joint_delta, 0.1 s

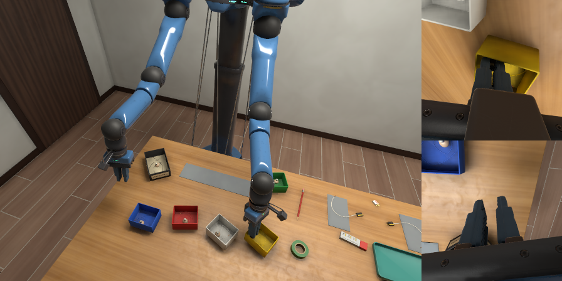R joints -9 55 37 0 -83 168, 743 -109 154, 15 2 -99, 36 -93 3, 18. L joints 19 39 48 0 -69 -130, 685 426 54, 29 11 -95, -90 37 -23, 7. Torso joints 715. Camera 1126 418 909, -67 -28 -69, -41 91 3

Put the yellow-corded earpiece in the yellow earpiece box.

R500500501500500500500 L504512464497523344497
